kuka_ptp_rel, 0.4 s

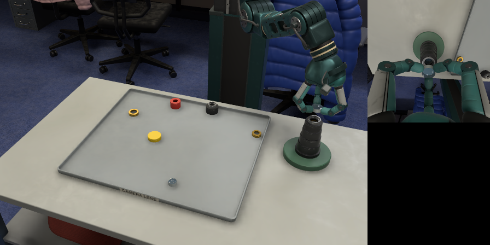R joints -38 30 88 17 -82 156, 465 337 157, -1 0 -100, -44 -90 1, 23, tips 0 -20 136, 17 10 136, -18 10 136. Torso joints 822. Base. Camera 1368 308 755, -75 -28 -60, -34 94 -1

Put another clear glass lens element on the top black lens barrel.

PTP_REL {A1 -0.32, A2 -0.49, A3 -1.10, A4 -0.10, A5 1.78, A6 -0.43}
GRIP(8.5)
SET_index({index_x 0.7, index_y -0.2, index_z -0.9})
